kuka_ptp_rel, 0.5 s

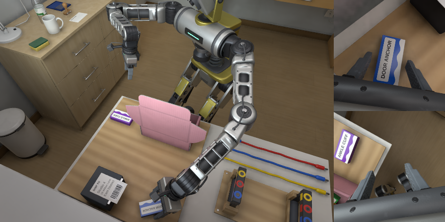R joints 89 43 -81 121 -97 99 -83, 396 -147 887, 18 -6 -98, -34 -94 0, 64. L joints 76 46 -87 43 108 -50 -38, 649 409 760, 49 -23 -84, -43 -90 0, 72. Torso joints 295. Base. Camera 747 610 1595, -38 -49 -78, -78 62 -1

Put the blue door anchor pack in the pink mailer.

L: PTP_REL {A1 -0.89, A2 -1.46, A3 0.63, A4 -2.33, A5 0.53, A6 0.18, A7 -1.41}
L: GRIP(66.1)
